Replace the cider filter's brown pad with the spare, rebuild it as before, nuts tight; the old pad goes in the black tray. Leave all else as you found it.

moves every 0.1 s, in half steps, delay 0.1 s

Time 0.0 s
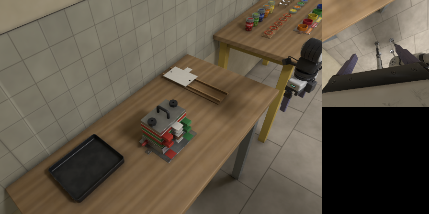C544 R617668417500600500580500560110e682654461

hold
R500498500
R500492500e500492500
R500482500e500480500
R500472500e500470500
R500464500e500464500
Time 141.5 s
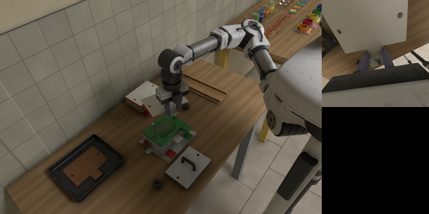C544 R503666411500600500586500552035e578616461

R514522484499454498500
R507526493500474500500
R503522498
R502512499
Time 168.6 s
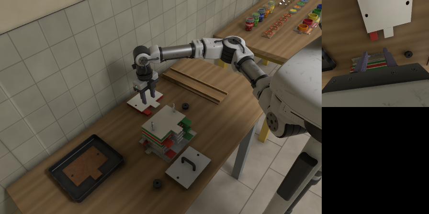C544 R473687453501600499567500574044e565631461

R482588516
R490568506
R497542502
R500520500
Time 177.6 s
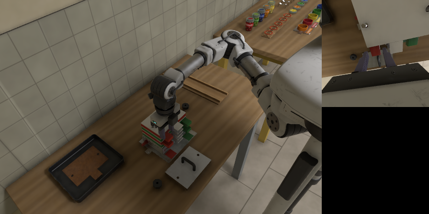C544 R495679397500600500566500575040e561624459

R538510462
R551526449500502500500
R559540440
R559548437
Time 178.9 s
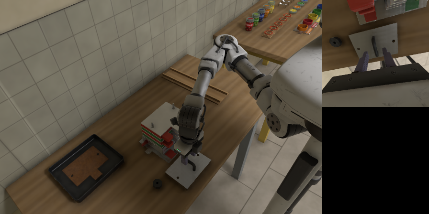C544 R514695377500600500567500574040e556627458

hold
R498510501
R498520501
R498530501
R498532501
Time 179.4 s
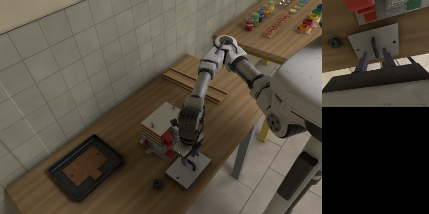C544 R514698378500600500567500574040e555628458

R500528500e496524500
R500520500e499516503
Re501506502
hold
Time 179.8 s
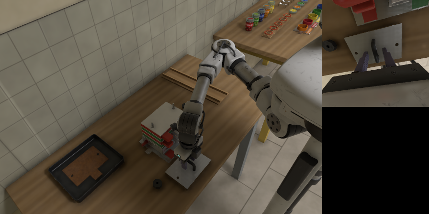C544 R514703378500600500567500574040e555632458

hold
R500500500
R500500500500500500460
hold
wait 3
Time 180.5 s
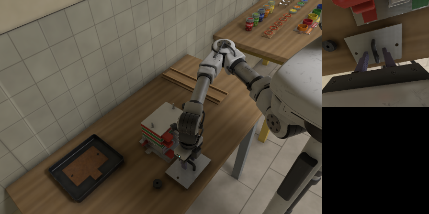C544 R514703378500600500567500574040e555632458

hold
hold
hold
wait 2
R500486500
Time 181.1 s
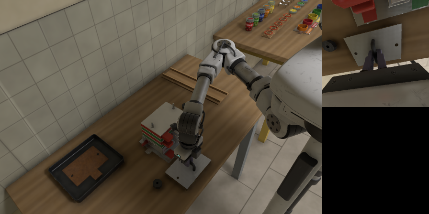C544 R514703378500600500567500574011e555632458

R500470500
R499442503
R499416506
R493396511
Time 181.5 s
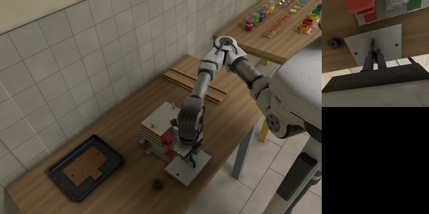C544 R514695378500600500567500574011e556629458

R488388519
R484390531
R479396542
R470408557503500501500
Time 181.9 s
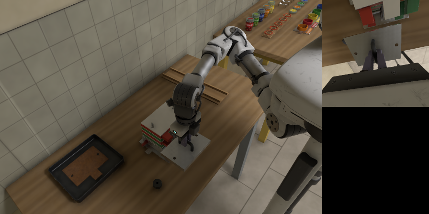C544 R511673383500600500567500574011e561619458

R460420572
R455442587503500501500
R453462595503500501500
R451482599
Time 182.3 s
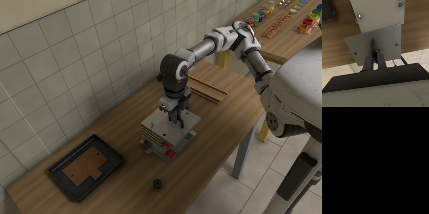C544 R503659399500600502567499575011e568615459

R449496596504500500500e514496503
R458506580e513480499
R469510560e508484497
R482514532e503500501
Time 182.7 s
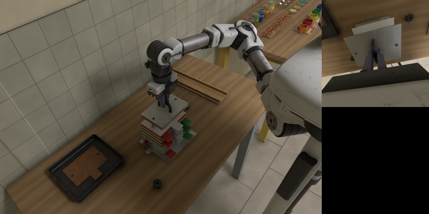C544 R494658415500600503567497575011e571615460

R493514511e501506502
R498508501
hold
hold
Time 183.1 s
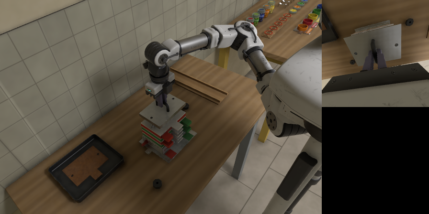C544 R491662420500600504567497575011e571616460

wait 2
R501502497501500502500
R501508497
R502512499503500501500
R500512500
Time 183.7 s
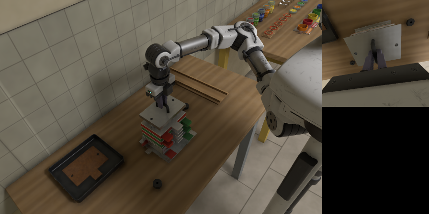C544 R491663419499600504567497575011e571616460

R500514500
R500514500
R502514499
R502512499
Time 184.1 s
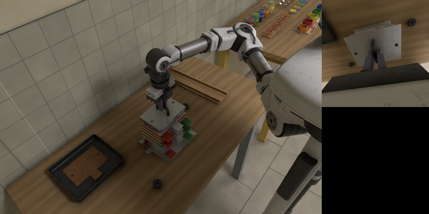C544 R491668420499600505567497574011e571618460

R500512500496500500500
R501512502493500500500
R501510502493500500500
R501508502
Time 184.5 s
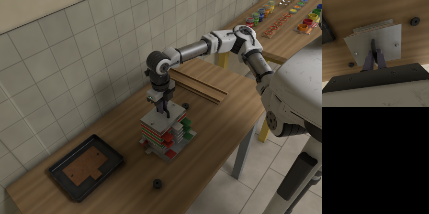C544 R491671420499600502567499575011e572621461

R500502500
R500500500
hold
hold
R500504500500500500528
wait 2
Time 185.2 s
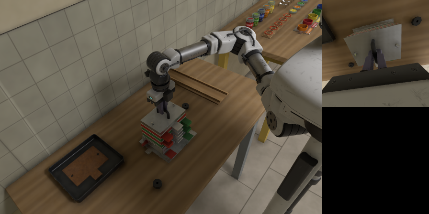C544 R491672420499600501567500575011e572622462

hold
hold
hold
hold
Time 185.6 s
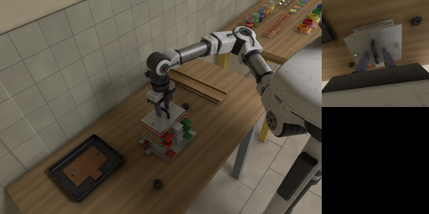C544 R491673420499600501567500575039e572622462

hold
R500486500500500500508
R500472500
R501456497
R500450493500498500500
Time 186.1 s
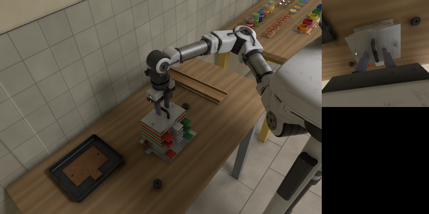C544 R491670420499600501567500575046e572621461

R496460479500492500500
R492482458500484500500
R489508429500474500500
R486528410500466500500
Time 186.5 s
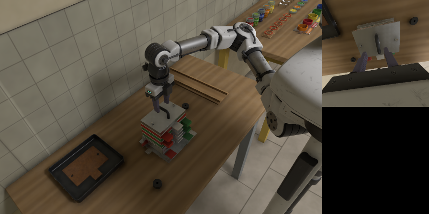C544 R491662415499600501562500578047e569617460

R485542401499462498500
R486550398499462498500
R485554401500462500500
R485556401498462501500
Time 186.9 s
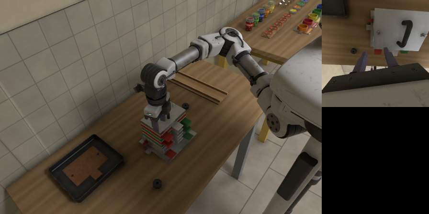C544 R488670395500600500540500592047e555620456

R486558402498462501500
R486562402500464500500
R486568410500466500500
R487574419500470500500
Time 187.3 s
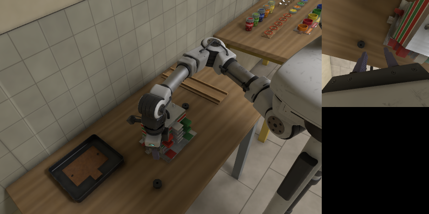C544 R485682375500600500514500599047e539625448

R491580437498476501500
R494578457498484501500
R498562478500492500500
R499540491
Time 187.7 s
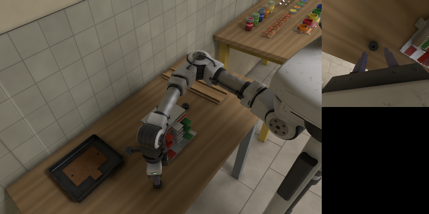C544 R484697362500600500497500600047e528633440

R499518498
R500506500498500501500
hold
hold
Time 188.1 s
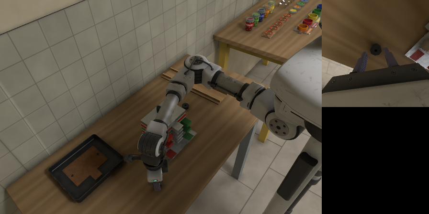C544 R483704360500600500495500600047e526636439

hold
R499506503
R499516503
R499524503
